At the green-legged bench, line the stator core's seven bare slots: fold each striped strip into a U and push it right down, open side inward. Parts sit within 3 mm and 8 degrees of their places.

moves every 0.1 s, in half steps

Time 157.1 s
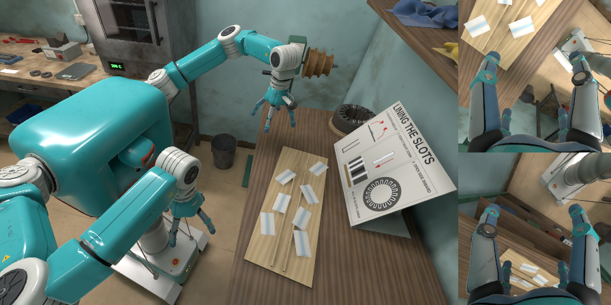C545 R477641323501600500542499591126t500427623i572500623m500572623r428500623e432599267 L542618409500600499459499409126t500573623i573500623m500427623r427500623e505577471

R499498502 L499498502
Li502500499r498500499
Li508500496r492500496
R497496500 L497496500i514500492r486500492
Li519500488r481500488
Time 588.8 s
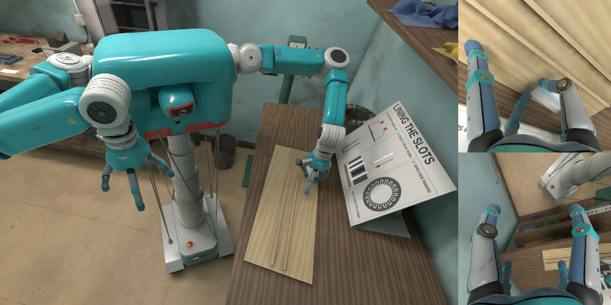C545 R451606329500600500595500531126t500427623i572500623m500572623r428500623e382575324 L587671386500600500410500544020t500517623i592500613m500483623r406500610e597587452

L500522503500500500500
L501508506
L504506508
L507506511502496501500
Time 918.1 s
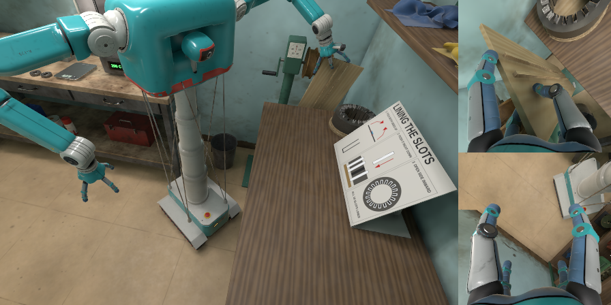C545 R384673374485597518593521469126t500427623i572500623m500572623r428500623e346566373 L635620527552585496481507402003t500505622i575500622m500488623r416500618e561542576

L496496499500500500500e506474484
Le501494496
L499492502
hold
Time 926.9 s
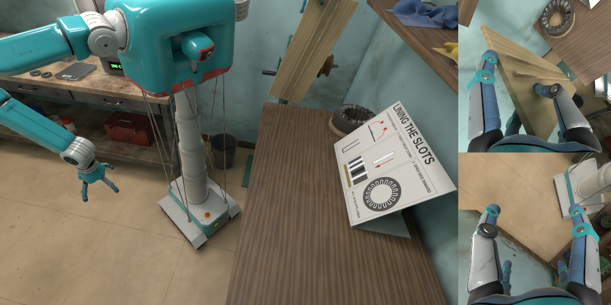C545 R384674374485597518593520469126t500427623i572500623m500572623r428500623e346566373 L600552534552585498482508402003t500505622i575500622m500488623r416500618e528525588

L486442501e517508498
L487448503e513502497
L490458502
L494466501
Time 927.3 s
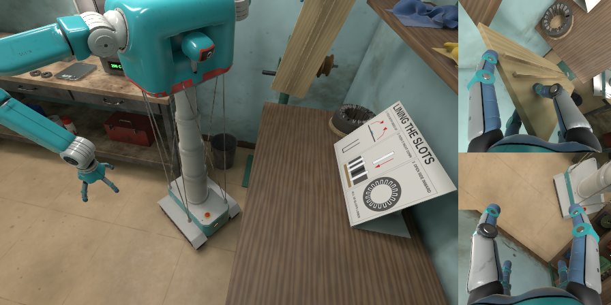C545 R384673374485597518593520469126t500427623i572500623m500572623r428500623e346566373 L598542534552585497482508402003t500505622i575500622m500488623r416500618e531526588

L494474501
hold
hold
hold
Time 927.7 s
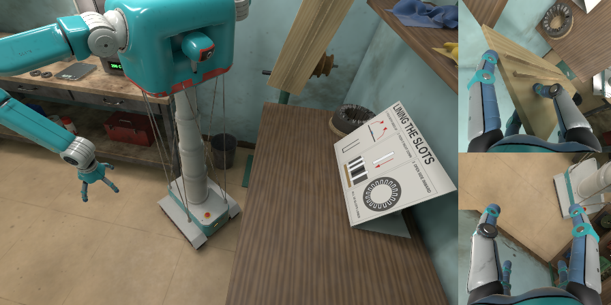C545 R384674374485597518593520469126t500427623i572500623m500572623r428500623e346566373 L597539534552585498482508402003t500505622i575500622m500488623r416500618e531525588

L498494499
Li507500497m500535469
Li515500491
Li515500491
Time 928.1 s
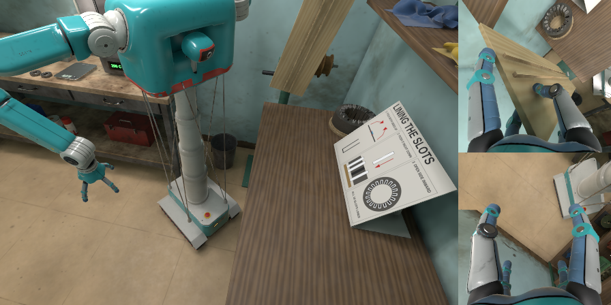C545 R384674374485597518593520469126t500427623i572500623m500572623r428500623e346566373 L598539534552585498482508402003t500505622i582500619m500488623r416500618e532525588

Li513500491
Li511500491
hold
hold
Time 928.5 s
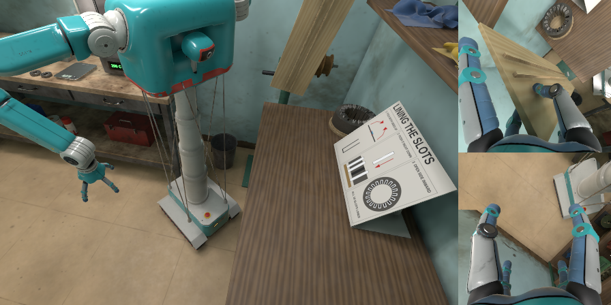C545 R384674374485597518593520469126t500427623i572500623m500572623r428500623e346566373 L598539534552585498482508402003t500505622i595500609m500488623r416500618e532525588

hold
hold
hold
hold
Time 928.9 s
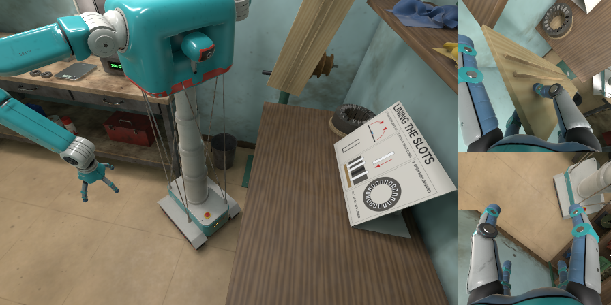C545 R384674374485597518593520469126t500427623i572500623m500572623r428500623e346566373 L598539534552585498482508402003t500505622i598500607m500488623r416500618e532525588

hold
hold
hold
L495494496
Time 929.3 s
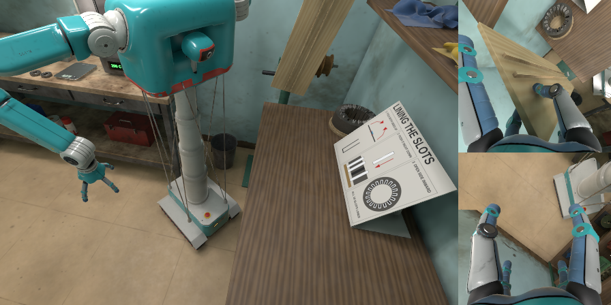C545 R384674374485597518593520469126t500427623i572500623m500572623r428500623e346566373 L598539534552585498482508402003t500505622i598500607m500488623r416500618e532525588

L495494491500502500500
L493494484500506500500
L491492480501508498500
L489492475501508498500
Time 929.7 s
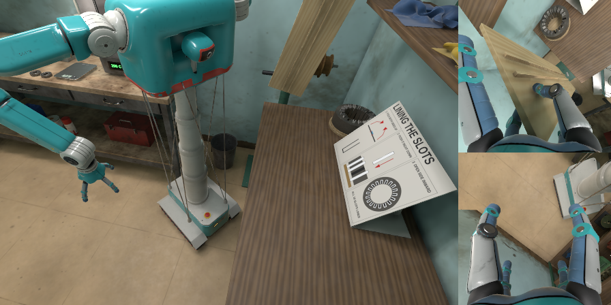C545 R384674374485597518593520469126t500427623i572500623m500572623r428500623e346566373 L597539531552585496479508403003t500505622i598500607m500488623r416500618e533525587

L489492470500508500500
L487492463498510499500
L485490459498512499500
L484490453498514499500
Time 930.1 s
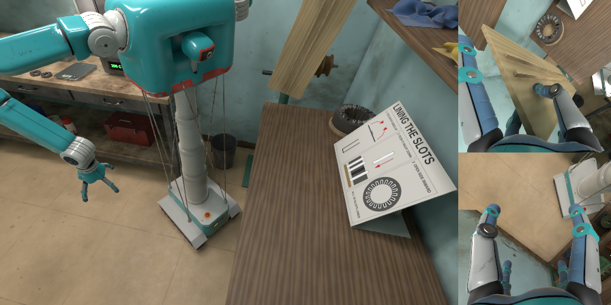C545 R384674374485597518593520469126t500427623i572500623m500572623r428500623e346566373 L594538523552585491472508404003t500505622i598500607m500488623r416500618e537525585

L483490449497516500500
L481492448497516500500
L481490448498514499500
L483490449498516499500
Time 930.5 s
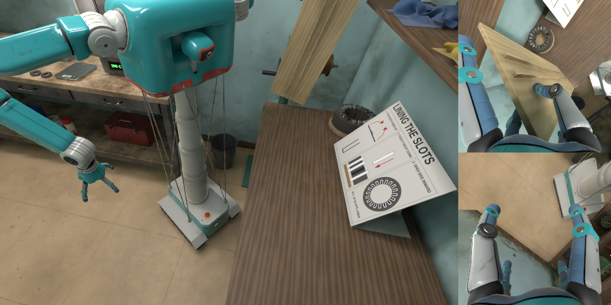C545 R384674374485597518593520469126t500427623i572500623m500572623r428500623e346566373 L591538512551585484461506408003t500505622i598500607m500488623r416500618e545525582

L483492449498516499500
L481492451498516499500
L483492452497516500500
L483492455497516500500
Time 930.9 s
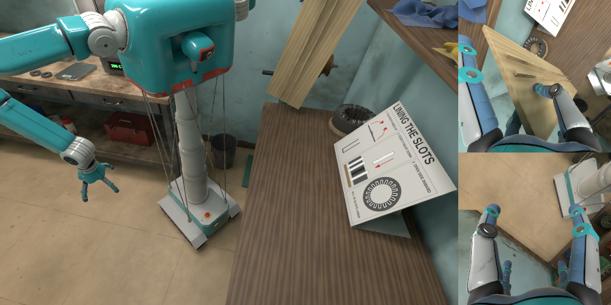C545 R384674374485597518593520469126t500427623i572500623m500572623r428500623e346566373 L587537500549584477450505413003t500505622i598500607m500488623r416500618e553526576

L483494458498516499500
L484494460498516499500
L484494463497514500500
L484494466497514500500
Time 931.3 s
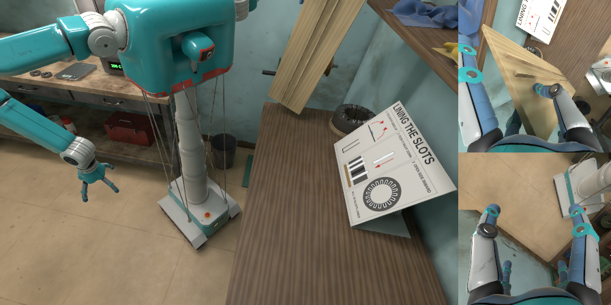C545 R384674374485597518593520469126t500427623i572500623m500572623r428500623e346566373 L585537492546584471442504419003t500505622i598500607m500488623r416500618e561527570

L486496467497516500500
L484496469499516502500
L484496469499516502500
L484494469497516500500
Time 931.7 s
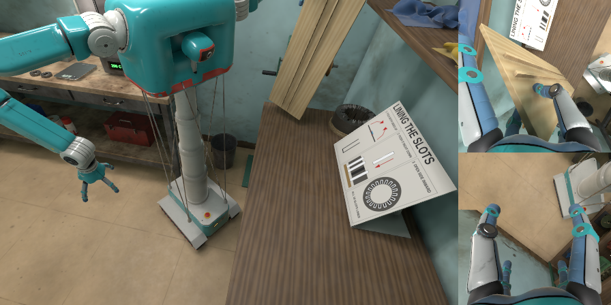C545 R384674374485597518593520469126t500427623i572500623m500572623r428500623e346566373 L581538484541584464432502427003t500505622i598500607m500488623r416500618e566529565

L484494466497516500500
L483496465497516500500
L484498460497514500500e520502473
L481498453497514500500
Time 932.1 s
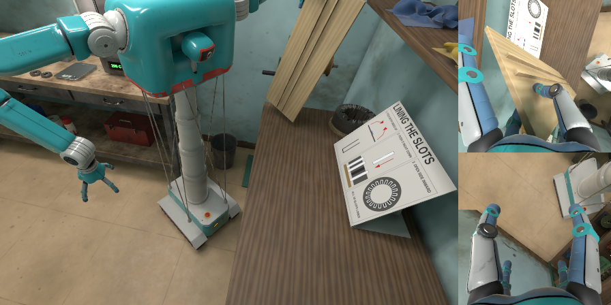C545 R384674374485597518593520469126t500427623i572500623m500572623r428500623e346566373 L578538476536583458424501435003t500505622i598500607m500488623r416500618e570530560

L479496444497514500500
L479496438497508500500
L480496437497504497500
L480498437495502496500
